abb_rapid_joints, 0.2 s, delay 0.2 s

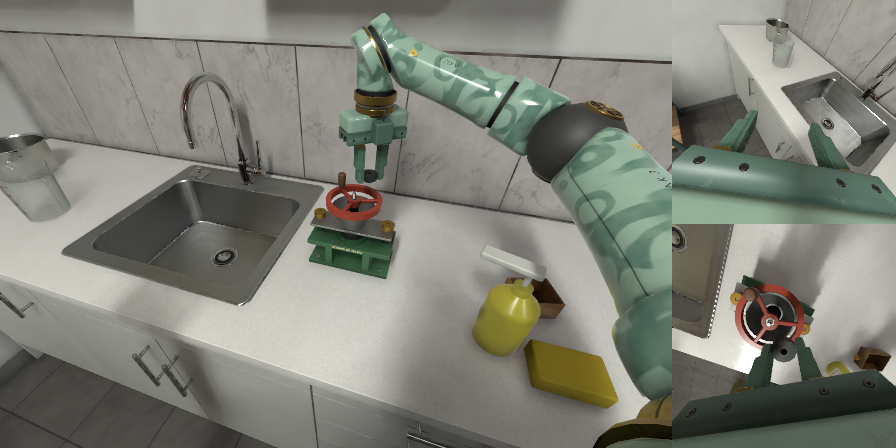R joints 102 44 -80 72 -139 132 -13, 561 -334 1120, 0 0 -100, -13 -99 0, 31. L joints 52 46 -25 129 68 -117 -96, 546 287 1170, 86 7 -50, 9 -100 1, 72. Torso joints 349. Base. Head -28 38. Camera 139 -40 1397, 70 -37 -62, -46 -89 0
T_ROB_R: MoveAbsJ [102.0,44.4,-79.9,72.3,-139.0,132.2,-12.9], vmax, fine, tool0;
T_ROB_R: g_MoveTo 30.9;
T_ROB_L: MoveAbsJ [52.1,45.5,-24.5,129.4,67.6,-116.6,-95.5], vmax, fine, tool0;
T_ROB_L: g_MoveTo 71.6;
Set_torso [348.5];
Set_base [0.0,0.0,0.0];
Set_head [-27.6,38.1];

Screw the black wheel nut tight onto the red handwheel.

T_ROB_R: MoveAbsJ [99.6,40.2,-79.0,68.4,-139.3,129.1,-10.4], vmax, fine, tool0;
T_ROB_R: g_MoveTo 22.8;
T_ROB_L: MoveAbsJ [52.1,45.6,-24.5,129.4,67.6,-116.4,-95.6], vmax, fine, tool0;
